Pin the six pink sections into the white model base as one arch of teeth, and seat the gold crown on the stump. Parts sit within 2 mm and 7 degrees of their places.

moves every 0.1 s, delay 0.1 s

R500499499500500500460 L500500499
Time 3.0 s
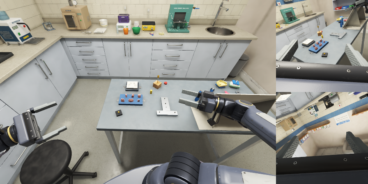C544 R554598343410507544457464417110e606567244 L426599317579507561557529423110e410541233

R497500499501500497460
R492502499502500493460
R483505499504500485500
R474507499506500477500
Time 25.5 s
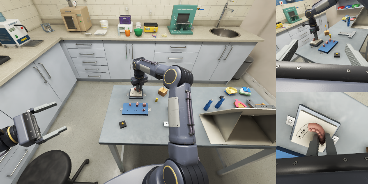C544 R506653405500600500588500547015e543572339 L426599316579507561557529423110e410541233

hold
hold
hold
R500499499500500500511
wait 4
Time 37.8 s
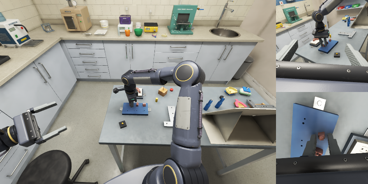C544 R492656375500600500470500595015e550563333 L426599316579507561557529423110e410541233

hold
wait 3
R501495499
R501489499
R500483499
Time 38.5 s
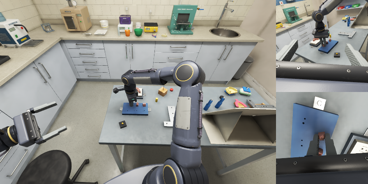C544 R493654375501600500470500595014e550563332 L426599316579507561557529423110e410541233

R500479499500501501500
R502478501500505500500
R504479504500512500500
R506482508500525500500e501497497
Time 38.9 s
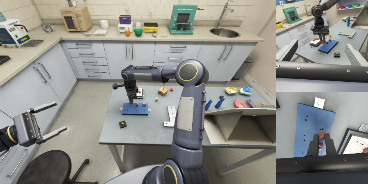C544 R493646375500600500474500597014e551559330 L426599316579507561557529423110e410541233

R509486512500536500500
R511491515499542500500
R512494516499544500500
R513496518500546500500
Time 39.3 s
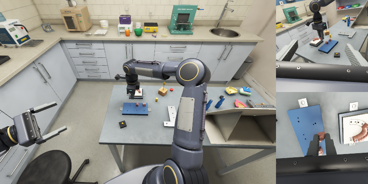C544 R497641381500600499528501596014e550558329 L426599316579507561557529423110e410541233

R513498518501547500500
R513499517500546500500
R512500517500545500500
R512500517500543500500
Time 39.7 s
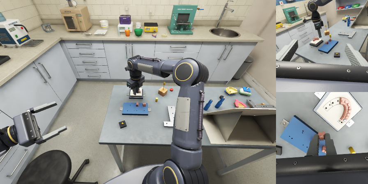C544 R502640389500600499583501556014e547559330 L426599316579507561557529423110e410541233

R512501517500540500500
R512505515500530500500
R509510512500518500500
R506510507501509500500
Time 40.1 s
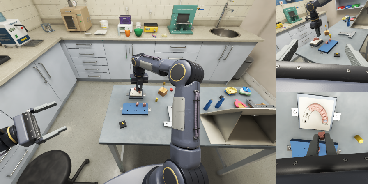C544 R507642396500600499600500509014e545561332 L426599316579507561557529423110e410541233

R503509502
R501504499
hold
R500499499
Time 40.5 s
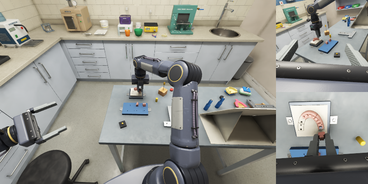C544 R507645397500600500600500504014e545562332 L426599316579507561557529423110e410541233

hold
R500500499
R500502499
R500504500
R501505500
R501504500
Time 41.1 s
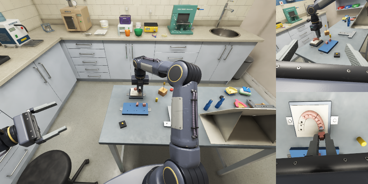C544 R507647397500600500600500504014e545563333 L426599316579507561557529423110e410541233

R500504500
R500504500
R500504500
R501505500
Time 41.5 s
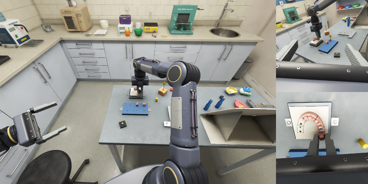C544 R507649398500600500600500504014e545564334 L426599316579507561557529423110e410541233

R501505499
R500505499e503505504
R500505499e502505504
R500505499
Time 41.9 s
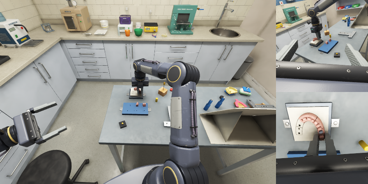C544 R507651398500600500600500504014e545565335 L426599316579507561557529423110e410541233

R500502499
hold
R500499499
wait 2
R500499499500500501512
hold
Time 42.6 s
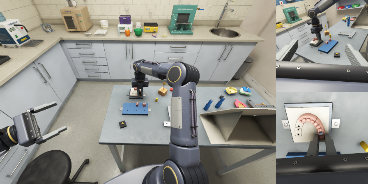C544 R507652398500600500600500504014e545565335 L426599316579507561557529423110e410541233

R500499499500500500500
hold
hold
hold
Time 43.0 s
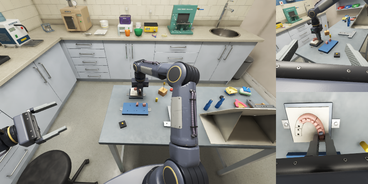C544 R507652398500600500600500504025e545565335 L426599316579507561557529423110e410541233

R501499500
hold
hold
R501494499
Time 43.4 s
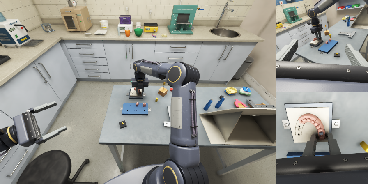C544 R507652398500600500600500504026e545565335 L426599316579507561557529423110e410541233

R501488498
R500481497
R499479493500501500500
R496484481500503500500
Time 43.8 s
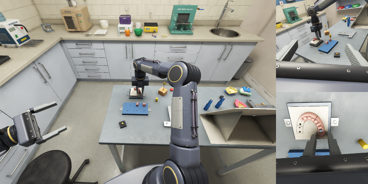C544 R507646397500600500600500504026e546562333 L426599316579507561557529423110e410541233

R495490468500505500500
R493496458500508500500
R492501456500510500500
R494507463500510500500
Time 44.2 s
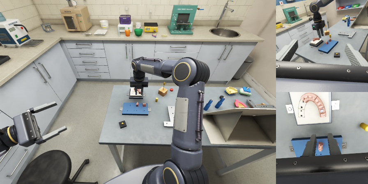C544 R504643383500600500600500494026e548553324 L426599316579507561557529423110e410541233

R496511472500509500500
R498511484500507500500
R499509493500505500500
R500505498
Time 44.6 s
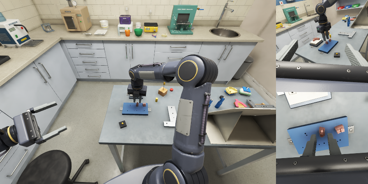C544 R503648373500600501598500482026e547551321 L426599316579507561557529423110e410541233

hold
hold
R501504499
R501509499
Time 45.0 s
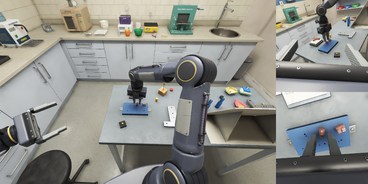C544 R503649373500600500598500481026e547551321 L426599316579507561557529423110e410541233

R501513499
R500514499
R500511500
R501507500
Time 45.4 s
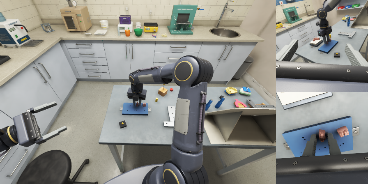C544 R502655373500600500598500481026e546553324 L426599316579507561557529423110e410541233

hold
hold
hold
R500499499500500500474
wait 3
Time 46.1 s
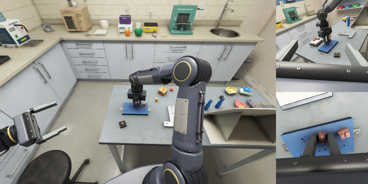C544 R502656373500600500598500481026e546553324 L426599316579507561557529423110e410541233

hold
hold
hold
R501500499
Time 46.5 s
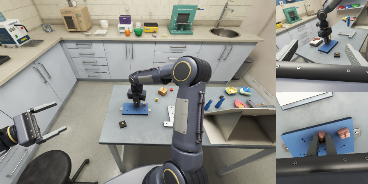C544 R502656373500600500598500481015e546553324 L426599316579507561557529423110e410541233

hold
hold
R501495499
R501488499
R500478500
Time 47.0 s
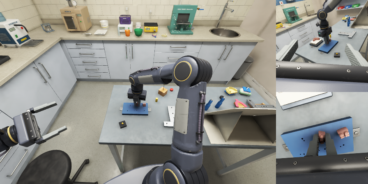C544 R503654373500600500598500481015e546552323 L426599316579507561557529423110e410541233

R500471503500501500500
R497471512500504500500
R494476524500508500500
R490484539500512500500
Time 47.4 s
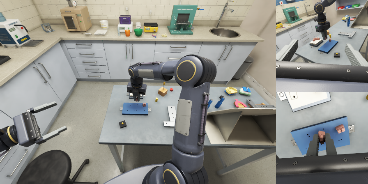C544 R501642379500600500597500475015e545552322 L426599316579507561557529423110e410541233

R488492549500515500500e479527529
R488498549500516500500
R491501542501515500500
R492505532501512500500
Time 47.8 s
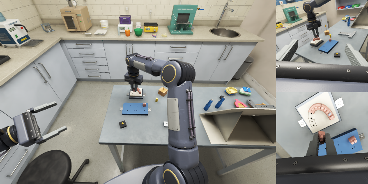C544 R496641398500600499589500454015e536563333 L426599316579507561557529423110e411541233

R495509523501507500500
R498510512501503500500
R500509504
R500505499
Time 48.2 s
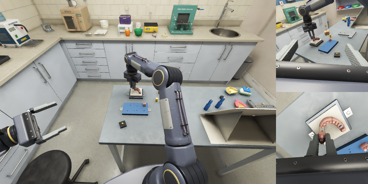C544 R495645405500600500586500448015e532570338 L426599316579507561557529423110e411541232

hold
R501499499
hold
hold
R501501499
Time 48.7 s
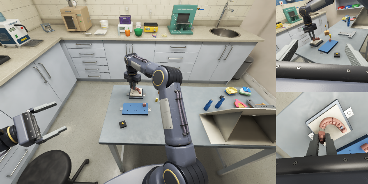C544 R495645405500600500586500449015e532570338 L426599316579507561557529423110e411541233

R501504500500501500500
R501505500
R501505500
R502504499
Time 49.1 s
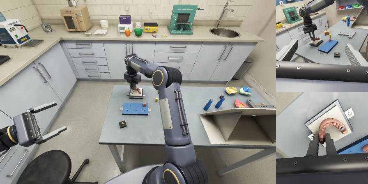C544 R495647405500600500585500448015e532571338 L426599316579507561557529423110e411541233

R502504499
R501504500
R501505500
R501505500
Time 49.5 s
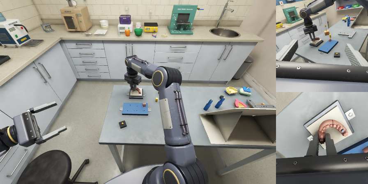C544 R495650405500600500585500448015e532571339 L426599316579507561557529423110e411541233

R501505499
R501505499
R500505499
hold
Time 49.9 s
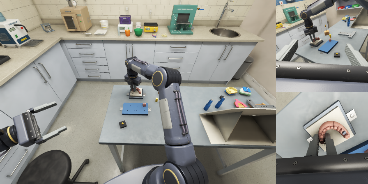C544 R495652405500600500585500448015e532572339 L426599316579507561557529423110e411541233

R501499499
hold
hold
R500499499500500500511
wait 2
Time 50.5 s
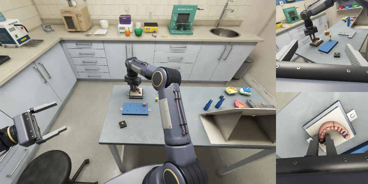C544 R495652405501600500585500448023e532572339 L426599316579507561557529423110e411541233

R501499499
hold
hold
R501494499
R501488499
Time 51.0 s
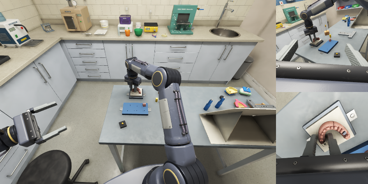C544 R495651405501600500585499448026e532572339 L426599316579507561557529423110e411541233

R501481497
R503479494500502500500
R509483484500509500500
R517490472500516500500
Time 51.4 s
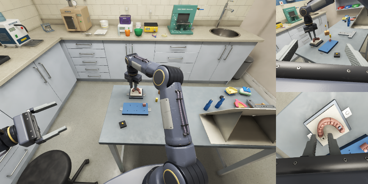C544 R497644402501600500582500443026e534566335 L426599316579507561557529423110e411541233

R524495460500522500500
R527498453500527500500
R527500453500529500500
R525503457500530500500
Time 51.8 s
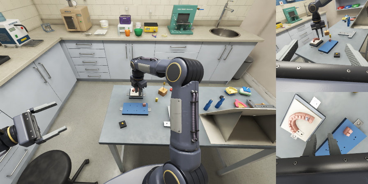C544 R507643384501600501556500417026e543552322 L426599316579507561557529423110e410541233

R520508466500529501500e514484479
R514511474499527501500e509491488
R509511485499521500500e503497495
R503508494500513500500
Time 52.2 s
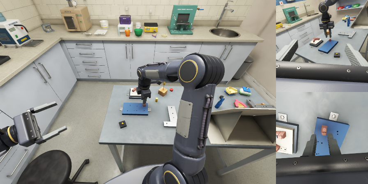C544 R514647373500600500521500402026e547547316 L426599317579507561557529423110e410541233

R501505498500506500500
R501501499
hold
hold
R501504499
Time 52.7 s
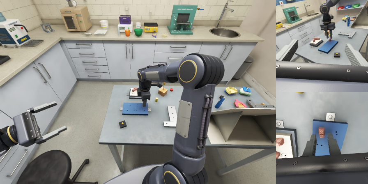C544 R514649373500600500515500401026e547547316 L426599316579507561557529423110e410541233

R501509500
R501513500
R501514499
R500512499
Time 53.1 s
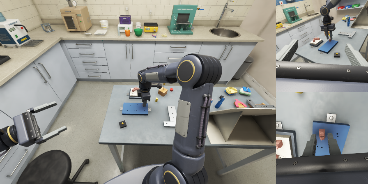C544 R514653373500600500515500401026e546548318 L426599316579507561557529423110e410541233

R500507499
hold
hold
R500499499500500500474
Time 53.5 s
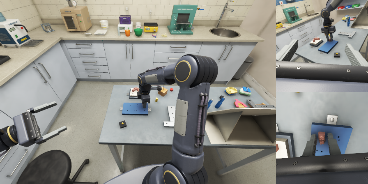C544 R514656373500600500516500401026e545549319 L426599316579507561557529423110e410541233

hold
hold
hold
hold
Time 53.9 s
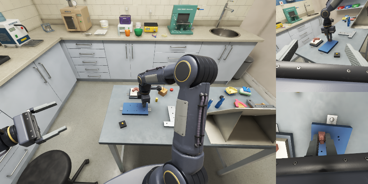C544 R514656373500600500516500401014e545549319 L426599316579507561557529423110e410541233

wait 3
R501495499
R501489499
R500480500
R499473501500498500500
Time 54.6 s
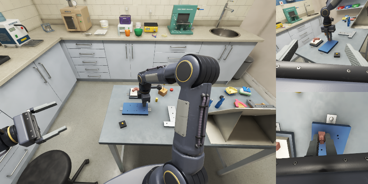C544 R514651373500600500515500401014e546548317 L426599316579507561557529423110e410541233

R494472507500491500500
R489476515500481500500
R483483524500469499500
R478490529500460500500
